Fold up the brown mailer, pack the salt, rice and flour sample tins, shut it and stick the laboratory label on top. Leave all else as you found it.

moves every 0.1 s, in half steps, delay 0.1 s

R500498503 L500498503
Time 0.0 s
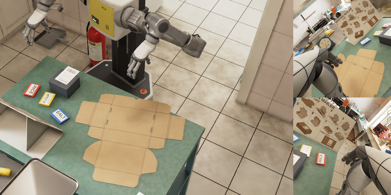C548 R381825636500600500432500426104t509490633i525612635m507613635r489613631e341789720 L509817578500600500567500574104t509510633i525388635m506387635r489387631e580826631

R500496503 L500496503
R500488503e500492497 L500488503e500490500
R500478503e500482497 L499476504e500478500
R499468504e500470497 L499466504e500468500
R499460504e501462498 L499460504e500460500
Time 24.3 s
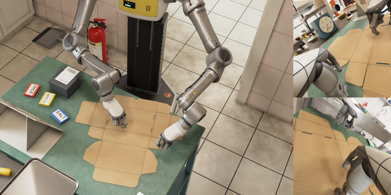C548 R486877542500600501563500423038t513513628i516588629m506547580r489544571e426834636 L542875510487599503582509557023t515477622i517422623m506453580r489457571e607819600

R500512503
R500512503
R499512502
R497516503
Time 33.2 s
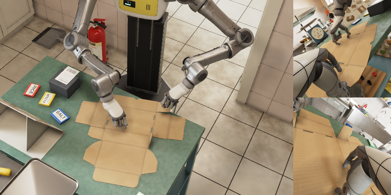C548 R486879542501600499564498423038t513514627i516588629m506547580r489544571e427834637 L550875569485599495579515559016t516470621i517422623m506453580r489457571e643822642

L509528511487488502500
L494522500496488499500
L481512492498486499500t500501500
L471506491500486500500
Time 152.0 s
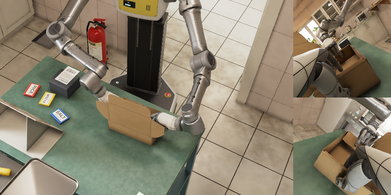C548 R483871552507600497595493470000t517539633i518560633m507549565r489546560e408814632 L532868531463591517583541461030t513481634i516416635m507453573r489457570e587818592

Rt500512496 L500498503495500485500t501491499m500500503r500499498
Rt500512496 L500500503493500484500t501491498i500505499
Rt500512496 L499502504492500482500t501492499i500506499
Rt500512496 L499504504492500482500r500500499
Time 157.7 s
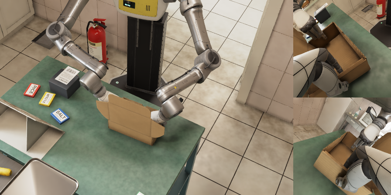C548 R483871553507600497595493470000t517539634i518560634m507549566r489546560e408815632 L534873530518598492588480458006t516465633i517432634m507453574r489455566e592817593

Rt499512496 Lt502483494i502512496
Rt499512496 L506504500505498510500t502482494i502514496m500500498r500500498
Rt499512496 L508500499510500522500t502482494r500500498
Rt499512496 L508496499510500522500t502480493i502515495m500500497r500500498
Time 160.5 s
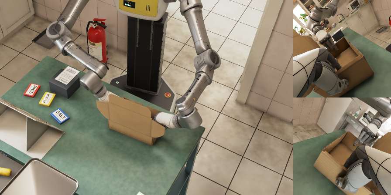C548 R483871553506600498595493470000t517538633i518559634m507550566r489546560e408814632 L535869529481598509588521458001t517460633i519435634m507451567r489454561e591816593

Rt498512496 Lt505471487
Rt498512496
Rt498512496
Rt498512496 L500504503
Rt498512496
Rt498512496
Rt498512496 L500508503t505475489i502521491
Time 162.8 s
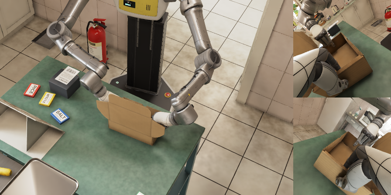C548 R483871553506600497595493470000t517538634i518559634m507550566r489546560e408815632 L535870529492600503590508457000t517460633i518440633m507450565r489454561e592817593

Rt498512496 Lt501489497i501505498
Rt498512496 L500516506t500492498i500503499
Rt498512496 Lt500493498i500501499
Rt498512496 L498518506t500495499i499500500
Rt498512496 L498520506t500496499i500499500
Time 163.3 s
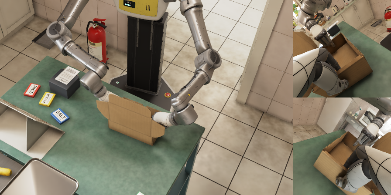C548 R483871553506600497595493470000t517538634i518559634m507550566r489546560e408815632 L535870529492600503590509457000t517461633i518439633m507450565r489454561e592817593

Rt498512496 L498522506t500496499
Rt498512496 L498524506t500495499m500501504
Rt498512496 L500528506t500495499
Rt498512496 L500530506t500492498i500502500
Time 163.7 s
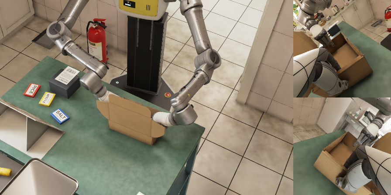C548 R483871553506600497595493470000t517538634i518559634m507550566r489546560e408815632 L535871529492600503590509457003t516463634i518438633m507451564r489454561e592817593

Rt498512496 Lt500492498
Rt498512496 Lt500492498m500500504
Rt498512496 Lt500493498
Rt498512496 Lt500494498i500499500
Rt498512496 Lt500495499i500498500m500501505r500500501
Rt498512496 Lt500496499m500501506r500501502
Rt498512496 L502528504t501488496i501506498m500501508r500501503
Rt498512496 Lt502477491i503517493r500501502
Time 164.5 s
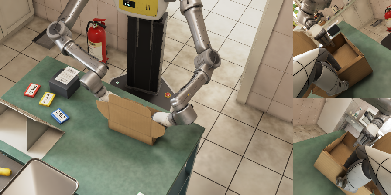C548 R483871553506600497595493470000t517539634i518559634m507550566r489546560e408815632 L535871529492600503590509457004t516464634i517437634m507451564r489454562e592817593

Rt498512496 L505528504t503469487i504524489m500501506r500500499
Rt498512496 Lt503470487m500500505r500499498
Rt498512496 Lt503470487r500499498
R498500499500500500500t498512496 L500500500500500500500t503470487m500500504
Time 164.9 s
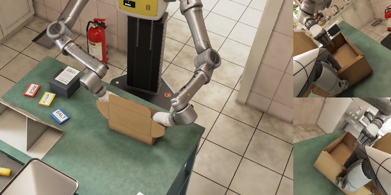C548 R483871553507600497595493470000t517539634i518560634m507550567r489546560e408815632 L535871529492600502590509457000t517462634i519440633m507451564r489454562e592817593

Rt498512496 Lt503470487r500499499
R500502500t498512496 Lt503470487
Rt498512496 L499502504t503471486
Rt498512496 Lt503471486
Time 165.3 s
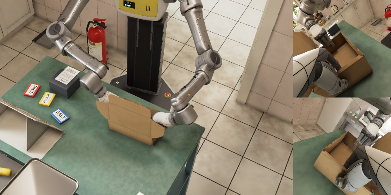C548 R483871552506600497595493470000t517538634i518559634m507549567r489546560e408814632 L535871528491600501590508457000t517461634i520442633m507451565r489453561e593817593

R499502504t498514495i502486494 L499504504t503471486
R496508507t500524491i505478489r500500501 L501514508504500498500t503471487
R494514510501500498500t500528488i505474486 L504528511507498498500t503471487
R494516510t500528488i505473486 L505530512t504470487
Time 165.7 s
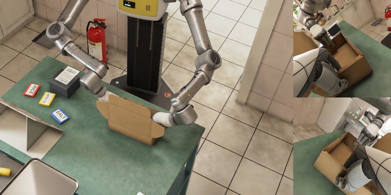C548 R483871553506600497595493470000t517539634i518559634m507549567r489546560e408814632 L535871529491600502590509457000t517461634i520442633m507450565r489453561e593817593

R493516508t500528488 Lt503471487
Rt500527488 Lt503471487
Rt500527488i505472485 Lt503471487
Rt500527488 L505530507504500498500t503471487
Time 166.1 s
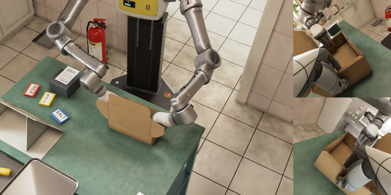C548 R483871553507600497595493470000t517540633i518559634m507550566r489546561e408815632 L535871529492600502590508457000t517461633i520442633m507450565r489453561e592817593

Rt500527488r500500499 L505534507504500495500t503471487
Rt500527488 Lt503471487
Rt500527488 Lt503471487
Rt500527489 Lt503471487
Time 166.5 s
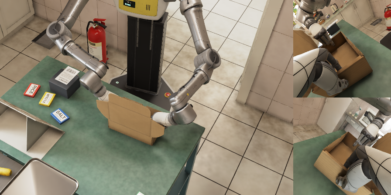C548 R483871553507600497595493470000t517540633i518559634m507550566r489546560e408815632 L535871529493600502590507457000t517461633i520442633m507451565r489453561e592817593

Rt500527489 Lt503471487
R498502499500500500500t500527488 L500502500500500500500t503471487
Rt500527488 Lt503471487
R500502500t500527488 Lt503471487
Rt500528488 Lt503471487
R499498504500500500500t500528488 L499496504500500500500t503471487i502521489
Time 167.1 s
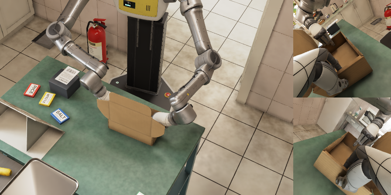C548 R483871553506600497595493470000t517539634i518559634m507549567r489546560e408815632 L535871529493600501590506457000t517461633i520441633m507451566r489453561e593817593

Rt500528488 Lt503471487
Rt500528488 Lt503471487
Rt500528488 Lt503471487
Rt500528488 Lt503471487
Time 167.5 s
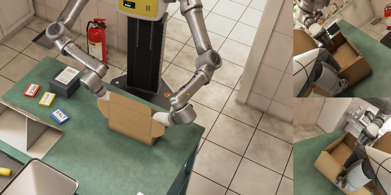C548 R483871553506600497595494469000t517539634i518559634m507549567r489546560e407814632 L535871529493600501590506457000t517461633i518441633m507451566r489453561e593817594

R499502504t500516494i503484493 L502506504t502484494i502512495m500500501
R495510506501500498500t500501500i500498500m500500501 L503524508504498498500t500498500i500501500
R493514508t500499500i500501500m500500501 L505532510507498498500t500501500i500499500m500500501
R495516506501500498500m500499500 L506534508
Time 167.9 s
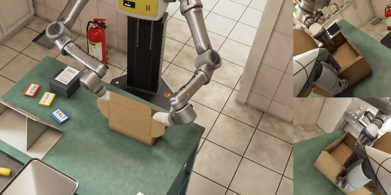C548 R483871553507600497595493469000t517538634i518561635m507549567r489546560e407815632 L534871529493600502590507458001t516463634i518441633m507450565r489453561e593817594

Rt500499500i500499499m500499500 L508532507t500499499i500499500
Rt500499500i500500499 Lt500499499i500498500
Rt499495500i499503500 Lt500502499i500495500
Rt498490500i499511501m500496506r500498505 Lt499506500i499491502m500502509r500502504
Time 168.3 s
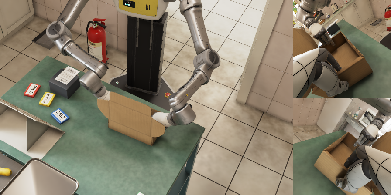C548 R483871553507600497595492470003t516537634i518562634m507550566r489546560e408815632 L534871529494600503590507458004t516465634i518439633m507451564r489453561e591817593

Rt498488500i499515501m500495509 Lt499507500i498491502m500504512r500503507
Rt498488500i499515501m500497510r500499506 Lt499505501m499501515r500503507
Rt498489500i499513500m500499515r500499506 Lt500501501i499497501m499500520r500501506
Rt498489500i500511500m499500515r500499506 Lm499498521r500500504
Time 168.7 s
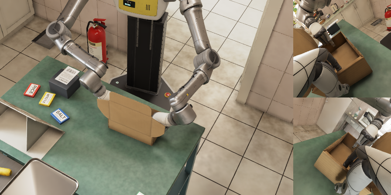C548 R483871553507600497595492470023t514523634i516578635m507546570r489544566e408815632 L535871529494600503590507458014t515472634i517430635m507453567r489456568e591817593

Rt498489500i500511500m499501515 Lt500499500i500499500m499497519r500500503
Rt498489500i500511500m499503514r500500502 Lm499497518
Rt498489500i500511500m500504515 Lm499496519
Rt499491500i500509500m500505515 Lm499495519
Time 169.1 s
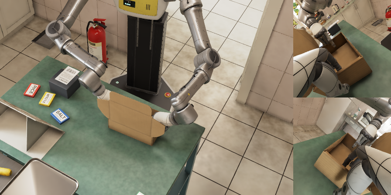C548 R482870554508600496595491469042t512510634i516593635m507544575r489543571e407815633 L535870529492600502590508458013t515471634i517428635m507456573r489456571e592817593

Ri500505500m499506516 L501540508m499494520
Rm499507516 Lm499493520
Lm499493521
Rm499506515 Lm499491521
R508516499506504502500m498507515 L498532509
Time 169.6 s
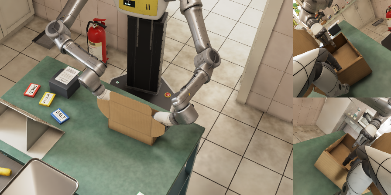C548 R482870554508600496595491469053t511503634i516599635m508545577r489544571e407815633 L535870529492600502591508458012t515471634i517428635m507457575r489456571e592817593

R516496500506514502500 L494510510
R518466500506520502500m499507515 L489486509m498490520
R514432502506516505500 L488458508500504494500m498489518
R489410507505510507500m500499496 L491440508500502494500m499490511
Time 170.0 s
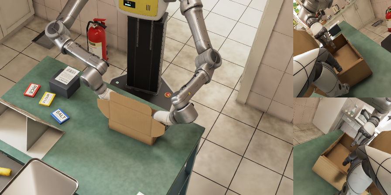C548 R484867553507600498592493461056t511503634i516599635m506550591r489544571e406814633 L535868529493600503591508458014t515471634i517428635m506453586r489456571e593817593

R449420520502502504500m501496490 L495428509498502493500m501502495
R416442531500496503500m501496490 L495446509m500506489
R399456529502494501500m501498493 L496472505m501506489
R396464527502494501500m500499496
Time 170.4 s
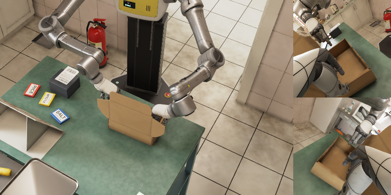C548 R476852556503600499591497458055t511503634i516599635m507548584r489544571e397806635 L534857530497600502590504457016t515471634i517428635m506449591r489456571e595813592

R396470527503494500500e442472540
R396474529502494501500e444470541 Lm500501497
R392480531502494501500
R390490533502494501500
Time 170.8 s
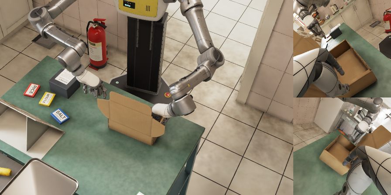C548 R455845561503600499592497462054t511503634i516599635m507547580r489544571e384800644 L534856530497600503590504457015t515471634i517429635m506451584r489456571e595812592

R389502531503492500500 Lm500501498
R390514530503492500500
R394524528502494501500 Lm500501498
R396534529502494501500
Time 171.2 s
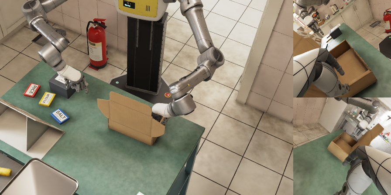C548 R433845567502600500594498467054t511503634i516599635m507547580r489544571e375798654 L534856530497600503590504457014t515471634i517429635m506452582r489456571e595812592

R400542530502494501500
R404546529502494501500e487506528
R410546525e490504521
R420542523500496503500
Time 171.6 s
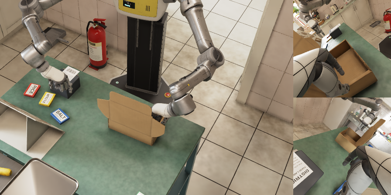C548 R412853573502600500595498470054t511503634i516599635m507547580r489544571e370799663 L534856530497600503590504457014t515471634i517429635m507453581r489456571e595812592

R429538521500496503500
R442530519502496501500
R453524515
R468518512500498503500
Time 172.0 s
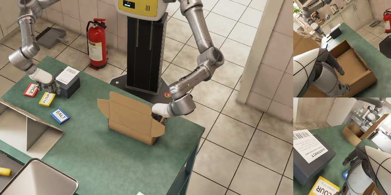C548 R397861577501600501596499473054t511503634i516599635m507547580r489544571e369800667 L534856530497600503590504457014t515471634i517429635m507453581r489456571e595812592

R486508507
hold
R502496501500500500500
hold
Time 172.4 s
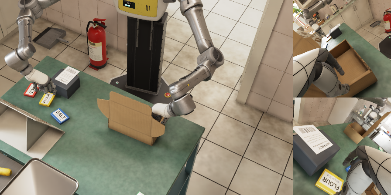C548 R392864578500600501597500474054t511503634i516599635m507547580r489544571e368801667 L534856530497600503590504457014t515471634i517429635m507453581r489456571e595812592

R502498501
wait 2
R502498504 L502498504
hold
L503498503
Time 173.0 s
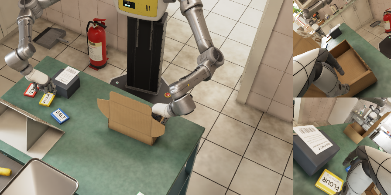C548 R393863578501600501597500474054t511503634i516599635m507547580r489544571e368801667 L534856530497600503590504457014t515471634i517429635m507453581r489456571e595812592

hold
hold
R502514501
R500532503
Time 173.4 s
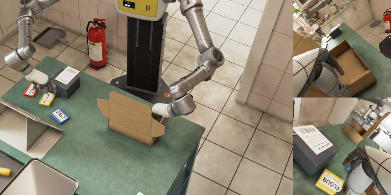C548 R393864578501600501597500474054t511503634i516599635m507547580r489544571e368801668 L534856530497600503590504457014t515471634i517429635m507453581r489456571e595812592

R502544504499500502500
R500544503
R500540503
R502534501
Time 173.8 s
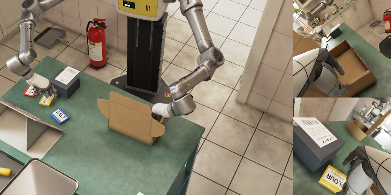C548 R392872578500600501597500474054t511503634i516599635m507547580r489544571e370805667 L534856530497600503590504457014t515471634i517429635m507453581r489456571e595812592

R500526503
R502520504
R503510503
hold
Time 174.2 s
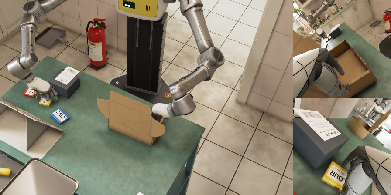C548 R393878579500600501597500474054t511503634i516599635m507547580r489544571e371808667 L534856530497600503590504457014t515471634i517429635m507453581r489456571e595812592

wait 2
R500498503t500503500i500496500
Rt501506500i500492500
Rt501509500i500490500
Rt502510500i500489500
